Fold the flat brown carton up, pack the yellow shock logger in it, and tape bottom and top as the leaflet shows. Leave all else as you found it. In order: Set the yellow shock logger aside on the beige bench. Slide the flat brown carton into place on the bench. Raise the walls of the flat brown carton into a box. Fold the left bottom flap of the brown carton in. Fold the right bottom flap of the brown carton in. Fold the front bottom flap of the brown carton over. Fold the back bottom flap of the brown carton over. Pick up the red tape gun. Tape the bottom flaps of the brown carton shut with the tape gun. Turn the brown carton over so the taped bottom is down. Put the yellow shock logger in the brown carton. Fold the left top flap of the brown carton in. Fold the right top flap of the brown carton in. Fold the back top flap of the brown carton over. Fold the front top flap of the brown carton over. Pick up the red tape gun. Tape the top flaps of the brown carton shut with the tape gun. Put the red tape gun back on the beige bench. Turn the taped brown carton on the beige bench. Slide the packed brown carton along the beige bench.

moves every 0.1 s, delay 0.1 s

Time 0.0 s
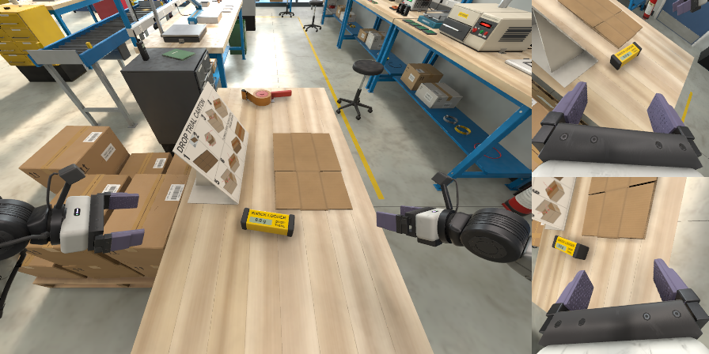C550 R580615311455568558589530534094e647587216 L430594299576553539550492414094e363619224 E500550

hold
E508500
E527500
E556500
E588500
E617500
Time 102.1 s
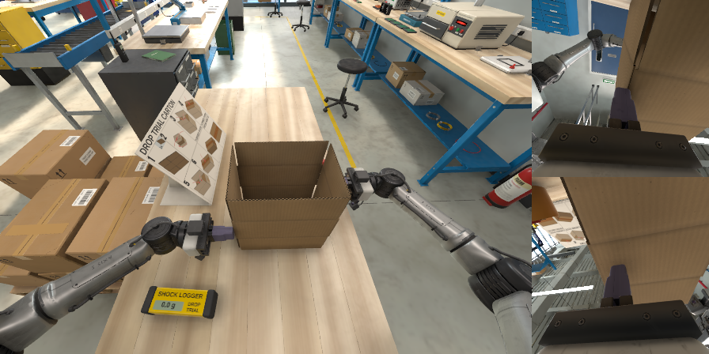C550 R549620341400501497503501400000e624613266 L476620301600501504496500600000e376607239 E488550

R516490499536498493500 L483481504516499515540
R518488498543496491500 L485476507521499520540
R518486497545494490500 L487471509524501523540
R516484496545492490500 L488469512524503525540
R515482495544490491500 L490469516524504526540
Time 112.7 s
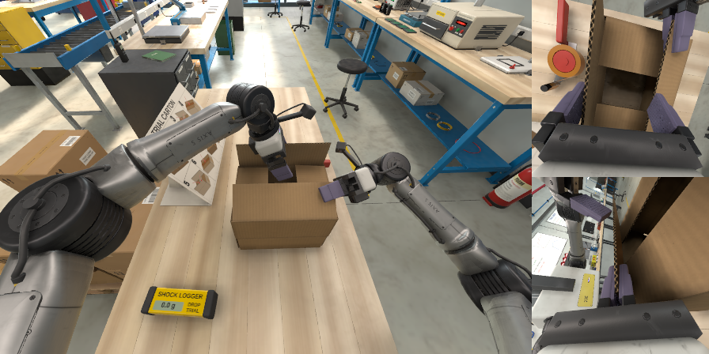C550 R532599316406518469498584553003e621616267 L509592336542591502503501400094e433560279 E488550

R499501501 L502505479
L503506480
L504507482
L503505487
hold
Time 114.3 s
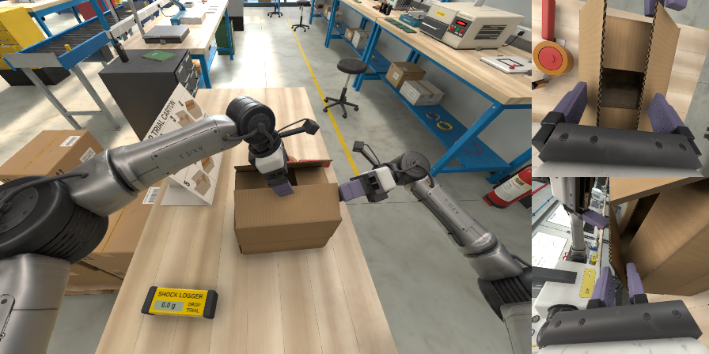C550 R545599317406518470499584554022e627613263 L510594327542591502503501400094e425559278 E488550

R536474487 L501510500499500500490
R535469484 L501513499499500500475
R532470484 L500516499499500500473
R520482489 L500520499
L500521499499500500478
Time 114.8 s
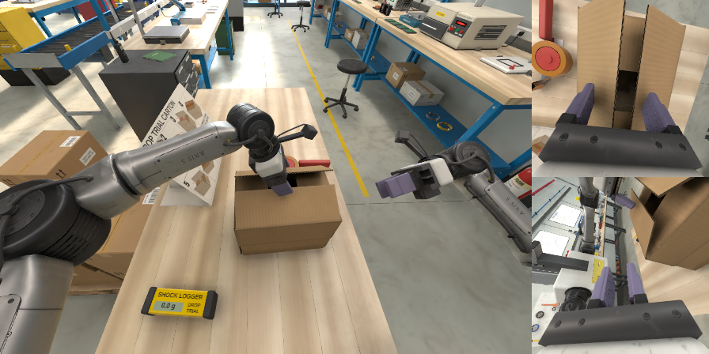C550 R564585310406518471499584554022e639602253 L510598327542591502502501400070e425561278 E488550

L500523499
L500523499
R500500499 L500517499
L500508499499499500540
L500490500499499500540
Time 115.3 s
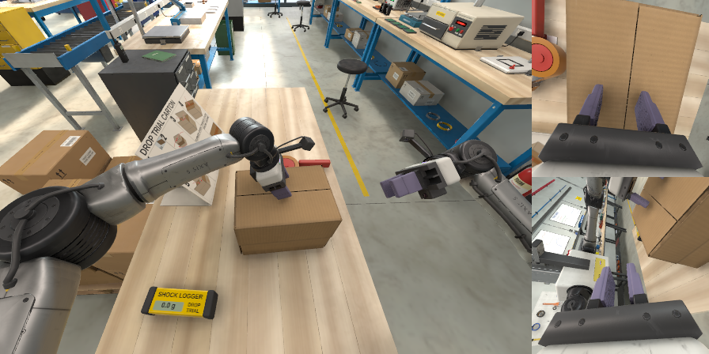C550 R564585310406518470499584554022e640601252 L510605327542591502502501400051e424565278 E488550

L499472500499500500540
L496458499500500500540
L493450500500500500536
L491445500
L492448500
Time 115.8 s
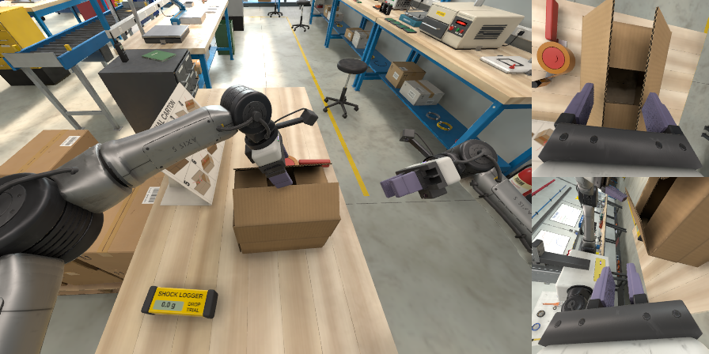C550 R564584310406517470499584554022e640601252 L508585327542591501503500400080e424557277 E488550

L495468500
L499490500
hold
hold
L500500500
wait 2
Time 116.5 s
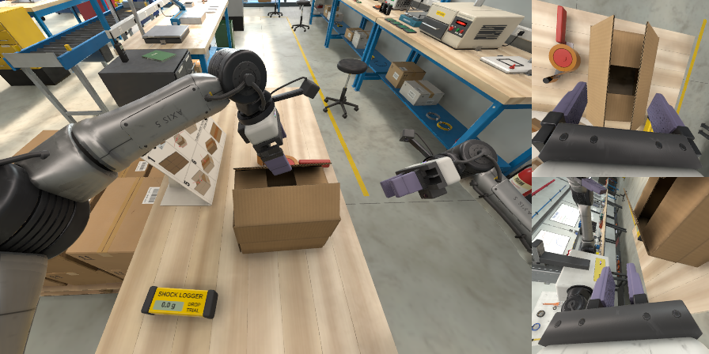C550 R564585310406517470499584554022e640601252 L506574327543591501502500400094e425550276 E488550

L499500500
hold
hold
hold
B500496505
B498486519
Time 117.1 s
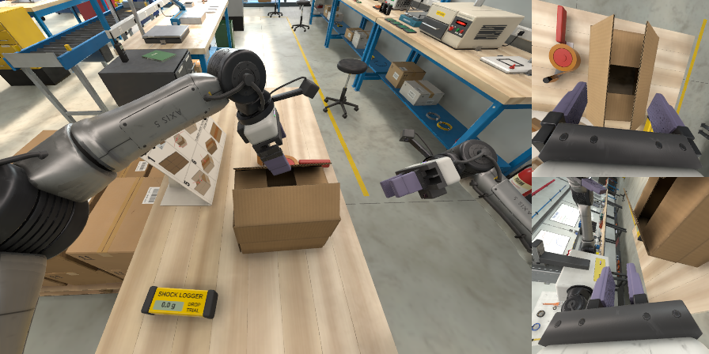C550 R564585310406517470499584554022e640601252 L506574327542591501502500400094e425550276 E488550

L501500501 B495473537
B493464550
B491462552
B491468543
B494480527
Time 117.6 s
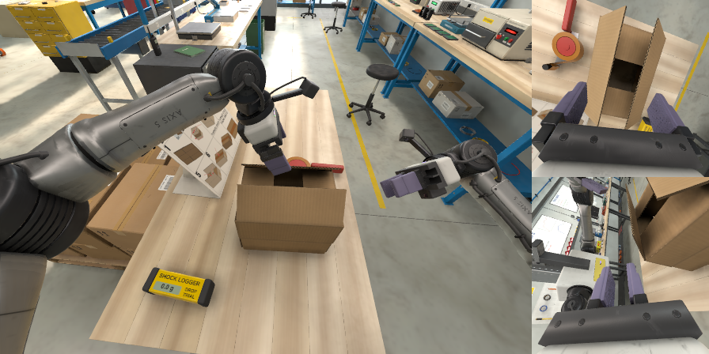C550 R564584310406518470499584554022e639601250 L506574327543590501503500400094e424550277 E488550

B497491513
R498500500501500500500 B496489517
B491477534
R502500500 B487467549
L505501499500500500500 B485464551
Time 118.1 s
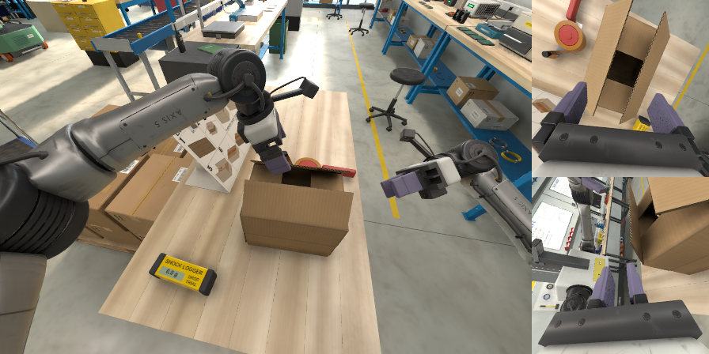C550 R564585310406518470498584555022e640601250 L506574327542591501503500400094e425550278 E488550

L501500500 B485469544
B490481528
hold
hold
hold
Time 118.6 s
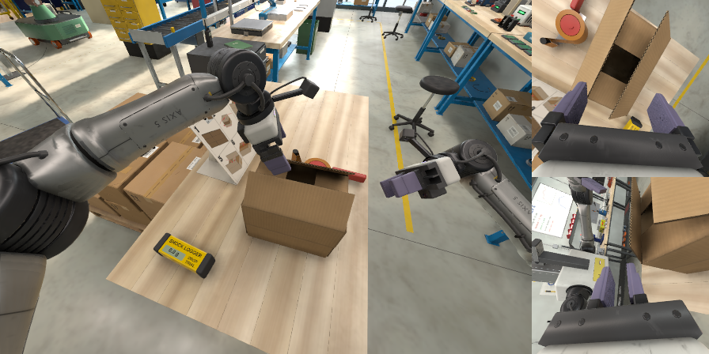C550 R564585310406518470499584555022e640601253 L506574327542591501503500400094e424550276 E488550

hold
hold
hold
hold
R501504509491503492540
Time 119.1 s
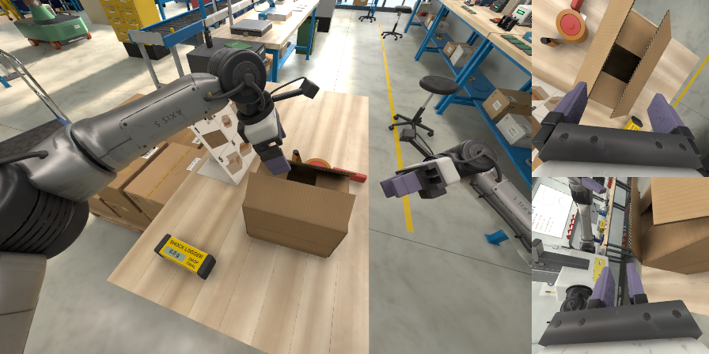C550 R564585310406518470499584555022e640601252 L506574327542591501503500400094e425550276 E488550

R503508519482507484540
R505511528476512479540
R506514533472516476540
R506515534470518474540
R506515534471520475540
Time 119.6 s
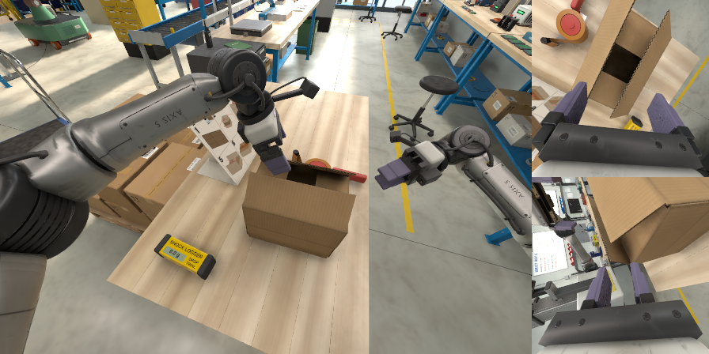C550 R567590323411539477536592515037e638596259 L506574327542591501503500400094e425550276 E488550

R506516534472523476534
R507516534473526476500
R507516534474528477500
R507516534476530478500
R506517534477532480500
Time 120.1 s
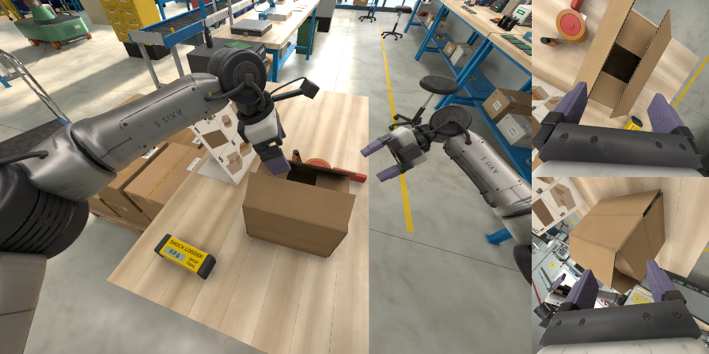C550 R570598339424563487562564454076e630591271 L506574327542591501503500400094e425550276 E488550

R507517533479533481500
R507517533481535481500
R507517533483536482500
R507518533485538484500
R507520532487539485500
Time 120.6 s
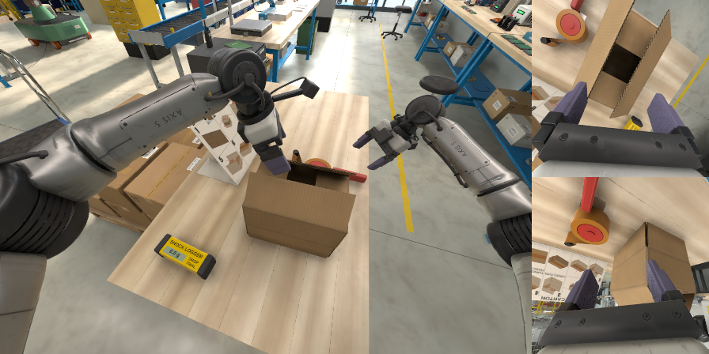C550 R575608359449586500524514404075e621586281 L506574327542591501503500400094e425550276 E488550

R507521531489540485500
R506522530492538487500
R505525525496524492500
R503525518
R501518510
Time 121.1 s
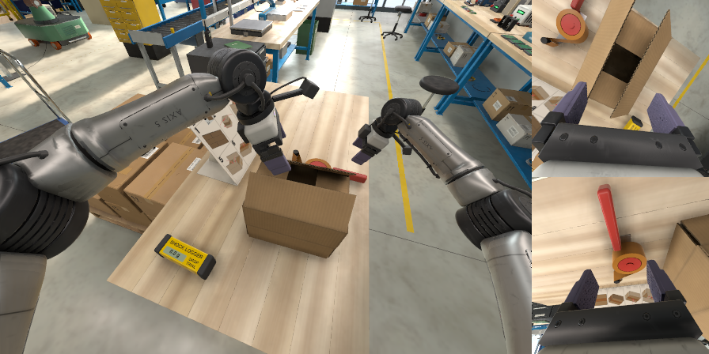C550 R578619374471595510467500406075e610584290 L506574327542591501503500400094e425550276 E488550

hold
hold
hold
R499515500501500504480
R498530501503500507500
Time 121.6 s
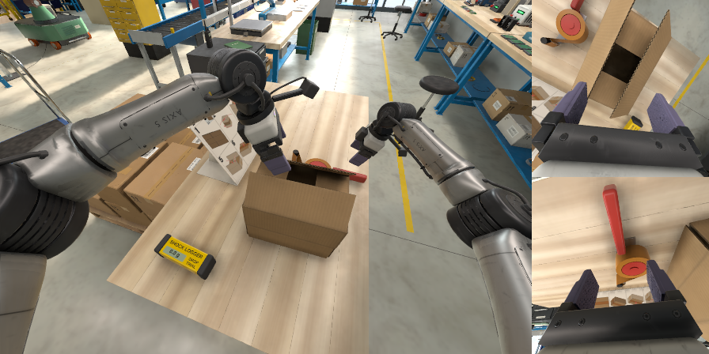C550 R578623376470595511467500405075e607586291 L506574327542591501503500400094e425550276 E488550

R499536500503501509500
R499535500503501509500
R499535501503500509500
R497534502503500508500
R494527502502500505500
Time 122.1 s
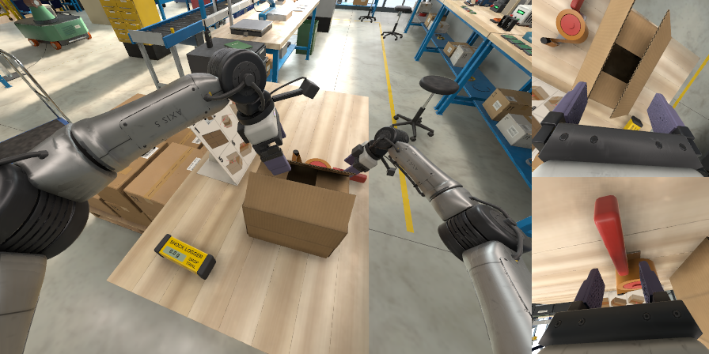C550 R577642376455588515467500406055e608596288 L506574327542591501503500400094e425550276 E488550

R492519502
R493514503
R493514503
R496509502
R498503500
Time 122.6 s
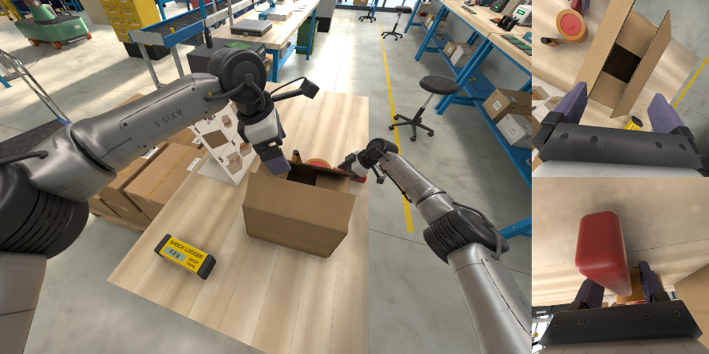C550 R574652378453587516467500406055e603601289 L506574327542591501503500400094e425550276 E488550

hold
R501500500500500500460
R500500500500500500460
R499500500500500500460
hold
